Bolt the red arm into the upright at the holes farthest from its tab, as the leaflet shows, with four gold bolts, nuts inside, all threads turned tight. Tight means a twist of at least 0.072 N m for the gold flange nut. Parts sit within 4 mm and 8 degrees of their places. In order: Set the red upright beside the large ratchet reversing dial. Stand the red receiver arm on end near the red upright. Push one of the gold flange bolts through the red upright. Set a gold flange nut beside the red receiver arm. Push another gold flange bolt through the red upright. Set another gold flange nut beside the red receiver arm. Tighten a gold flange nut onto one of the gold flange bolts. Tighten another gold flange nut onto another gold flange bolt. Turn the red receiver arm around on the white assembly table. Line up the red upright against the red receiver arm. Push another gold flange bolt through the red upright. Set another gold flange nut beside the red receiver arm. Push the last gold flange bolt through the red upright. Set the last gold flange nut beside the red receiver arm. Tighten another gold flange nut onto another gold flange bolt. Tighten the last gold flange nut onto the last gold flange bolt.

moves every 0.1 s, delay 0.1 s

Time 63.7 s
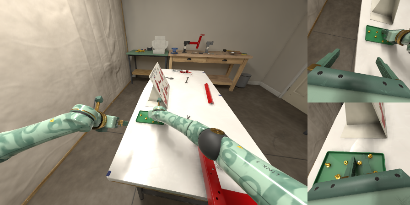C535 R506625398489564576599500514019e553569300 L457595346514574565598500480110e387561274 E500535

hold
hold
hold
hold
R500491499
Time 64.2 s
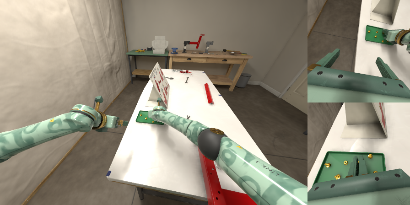C535 R506625398489564576599500514005e553569300 L457595346514574565598500480110e387561274 E500535

R501483498499500501500
R503475492494502507500
R506472484488503515500 L502499499501501500500
R510473472481504525500 L512497500504505498500
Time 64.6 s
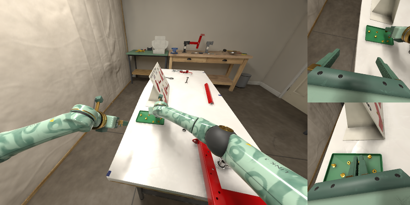C535 R507617396486568572599508512005e559567302 L457595346514574566598500480110e387561274 E500535

R512477462474505533500 L525495500507510495460
R513477458470505537500 L542493500512517491460
R513476457469505538500 L556490500517524488460
R513475457469505538500e545507483 L563488499519527487460
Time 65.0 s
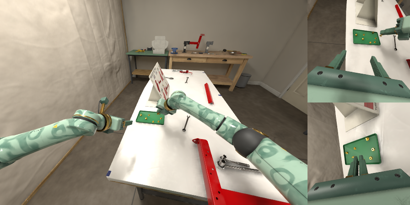C535 R513606380455576546583555492005e582568300 L471592347534562570592494460064e388564274 E500535

R513474457470505538500e541510480 L564487498520528486460
R513472458470505539500e536515476 L565487496520528486487
R513473461471505537500 L560487495519526487500
R512478470477503529500 L546489495515521489500
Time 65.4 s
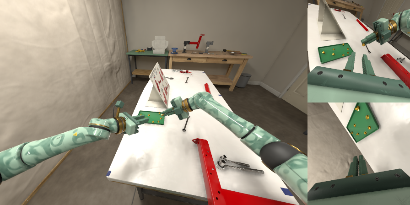C535 R519594362419555521542578454005e600573292 L499587346572532562566495425022e395572277 E500535

R508485480485502520500 L530492496510514492500
R503492490492501511500 L514496498506507496500
R501497497 L504499499
hold
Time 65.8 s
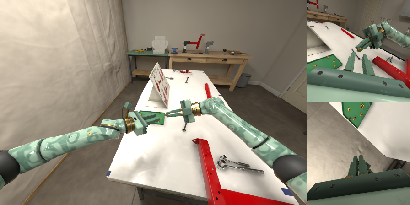C535 R522588354408537514521576438005e607578284 L510584345584518551552500414022e401573282 E500535

hold
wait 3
L503500501500500500485
L508501503
L513501506500501500500
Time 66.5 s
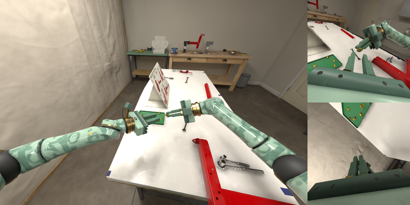C535 R522589354408537514521576438005e607578284 L511585345584517551552500414013e401573282 E500535

L516501508
R500499499 L513501506
L509501504
hold
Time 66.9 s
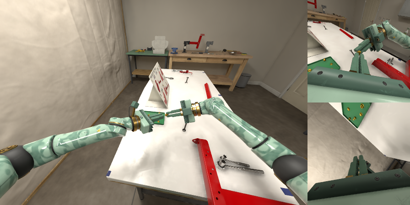C535 R522588354408537514521576438005e607578284 L517585348585517550551500414003e407573286 E500535

hold
hold
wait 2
L501500500
L502500501
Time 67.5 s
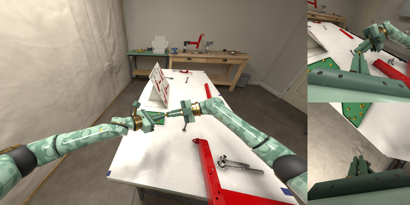C535 R522588354408537514521576438005e607578284 L518586349585517550551500414003e408573287 E500535

L503500501
hold
L502500500
L503500501
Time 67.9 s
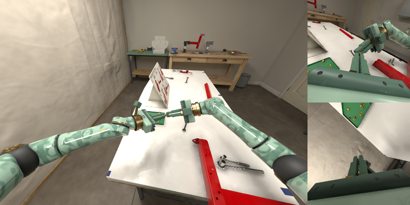C535 R522588354408537514521576438005e607578284 L519586350585517550551500414003e409574287 E500535

L503500501
L502500501
L502500501
L503499501
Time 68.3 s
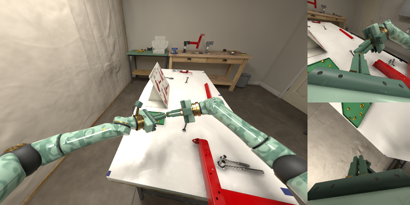C535 R522588354408537514521576438005e607578284 L520586350585517550551500414003e410574288 E500535

hold
L502500500
L503500501
L499499499
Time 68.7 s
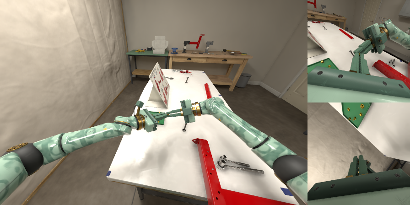C535 R523589355408537514521576438005e607578284 L521586351585517550551500414003e411574289 E500535

hold
hold
hold
hold
hold
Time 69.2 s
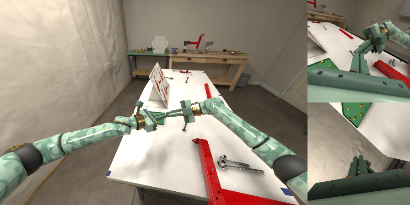C535 R522588354408537514521576438005e607578284 L521586351585517550551500414003e411574288 E500535

L500500499499500499518
hold
L499500499500499500500
hold
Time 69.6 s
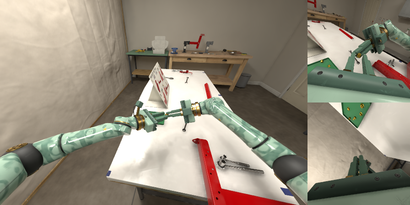C535 R522588354408537514521576438005e607578284 L521586351585517550551499414021e411574288 E500535

hold
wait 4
L501500500
L502500501
L503500501
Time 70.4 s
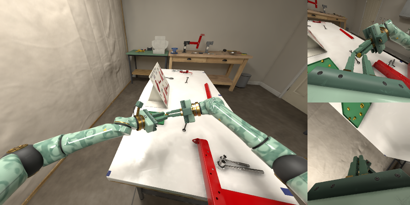C535 R522588354408537514521576438005e607578284 L521587351584517551552499414021e411575288 E500535

hold
hold
hold
L501499500500501500479
hold
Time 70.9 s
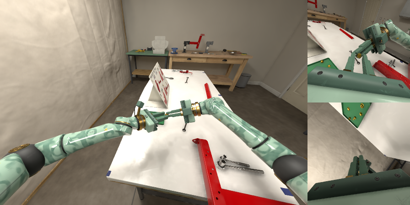C535 R522588354408537514521576438005e607578284 L521587351584517551552499414021e412575288 E500535

hold
hold
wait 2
R500500499500500500510
R500500499500500500508
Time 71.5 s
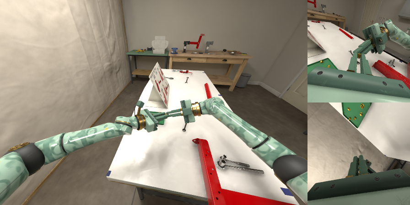C535 R522588354408537514521576438005e607578284 L522587351585517550551499414011e412574289 E500535

hold
L500500499
hold
hold
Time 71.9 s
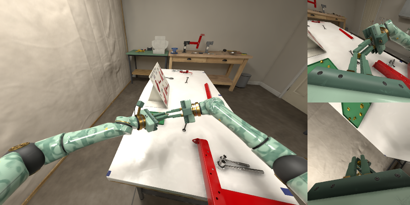C535 R522589354408537514521575438013e607578284 L522587351585517550551499414011e412574289 E500535

R504500502500500500507
R509501505501500499500
R511505509503499496500
R509510512506497491518
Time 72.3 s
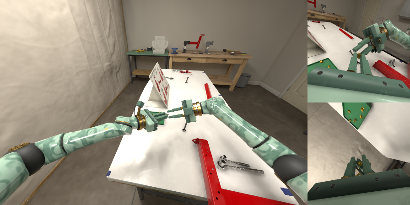C535 R525589356409538514522576439020e607578284 L522587351585517550551499414011e412574289 E500535

R501515513511496484500 L499500500500499501500
R494519514516495478500 L496500500500498501500
R490521514518494474500 L485501502497494502500
R489521514518494473500 L471503506493490505500
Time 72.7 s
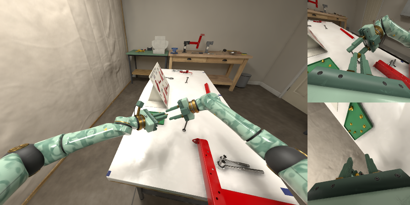C535 R525597362420558517546577456038e603575289 L520587351583519552553499415011e411575288 E500535

R490520514518494473500 L457505509490485507500
R490520515519494473500 L448505511488480509500
R490520516519494473500 L444506512487478510500e480493489
R490518516519494473500 L443507511486478510500e482489492
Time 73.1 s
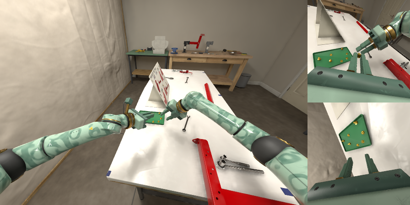C535 R520606369446578530578561483038e595571295 L500589356565537567573494432011e403573284 E500535

R490518516519494473500 L442507510486478510500e484485495
R490517516519494474500 L441506510486478510500e487483497
R490516515519494474500 L443506510487479510500
R490514515518494475500 L446505509488480510500
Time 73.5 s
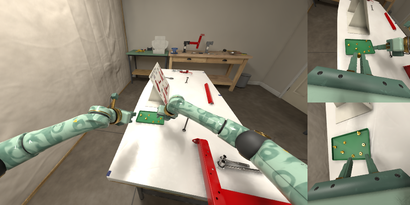C535 R516615377474583549596527505038e584570299 L474592360535559573592495461011e396568280 E500535

R492510511514496481500 L459504506490484507500
R495506507510497488500 L473503503493489505500
R497503503505498494500 L487501501
hold
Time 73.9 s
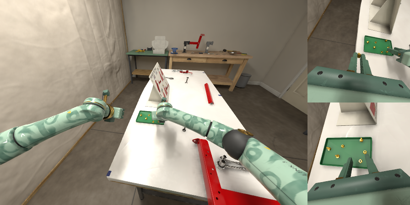C535 R513619381491577563599501513038e574570301 L459594362514570570598500480011e394563281 E500535

hold
hold
hold
R500501500500500500481
R500502500
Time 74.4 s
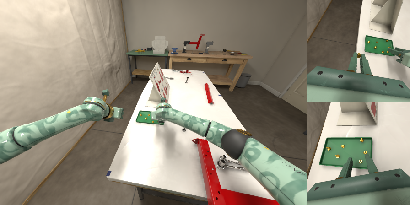C535 R512619381491577564599500514038e573570301 L458594362513570570598500481011e393562281 E500535

R500503501
R501504501500501499500
R501504501
R500505501
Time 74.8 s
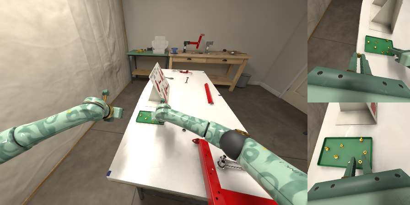C535 R513621382492577564599499513019e572571301 L458594362514570570598500481011e393562281 E500535

R499507500
R500510499
R501509500
R500506500
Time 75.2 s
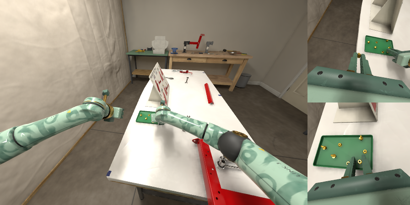C535 R513625382492577564599499513019e571572300 L458594362514570570598500481011e393562281 E500535

R500503499
hold
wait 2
R500500500
R500501500
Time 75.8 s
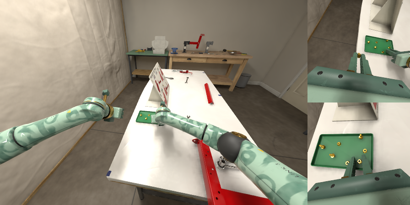C535 R513626382492577564599499513019e570573300 L458594362514570570598500481011e393562281 E500535

R500502499
R500502499
R500502500
R500499500
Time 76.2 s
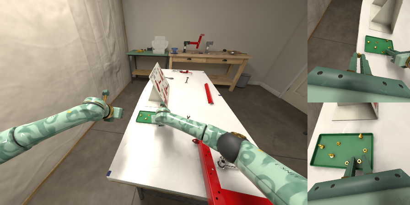C535 R513627382492577564599499513019e570573300 L458594362514570570598500481011e393562281 E500535

hold
hold
hold
R500499499
hold
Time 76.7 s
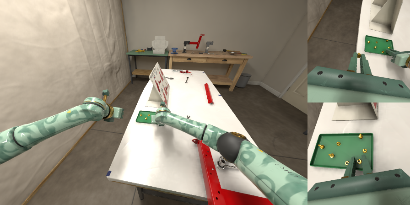C535 R513627382492577564599499513019e570573300 L458594362514570570598500481011e393562281 E500535

hold
hold
R500498499500500501500
R500497499
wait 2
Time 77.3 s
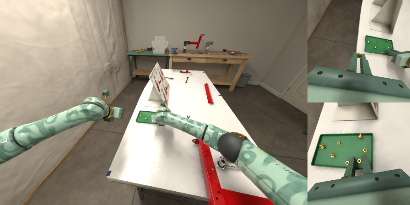C535 R513626382492577564599500513019e571573300 L458594362514570570598500481011e393562281 E500535

hold
R500499500501500500481
hold
hold
hold
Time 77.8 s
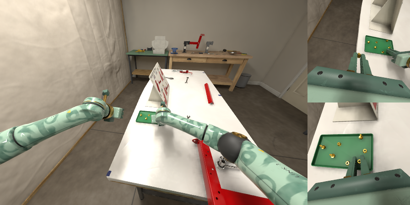C535 R513626382492576564599500513011e571573300 L458594362514570570598500481011e393562281 E500535

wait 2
R500492499
R501483499
R508473496500499500500
R517467491500498500500
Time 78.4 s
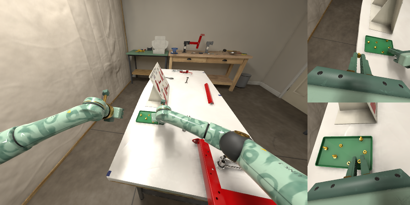C535 R513621382491576564599500513011e572572300 L458594362514570570598500481011e393562281 E500535

R530468486501498500500
R540472481502497500500
R546473479503497501500
R547473478502497501500
